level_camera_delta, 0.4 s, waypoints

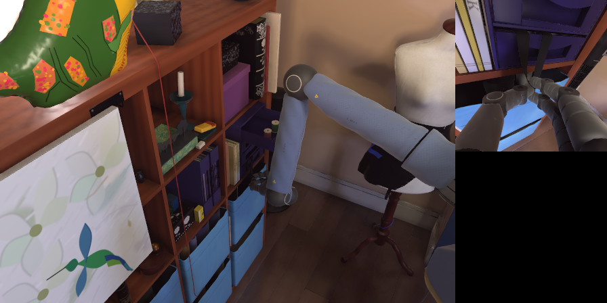R 95 1158 1272, -43 41 80, 86 -10 51, 0, tips 0 -5 177, 15 6 178, -15 3 178. Camera 1889, -2 61 79, 100 3 0

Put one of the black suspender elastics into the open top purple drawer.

R600395431470514494500t500524487i500481491m500484492
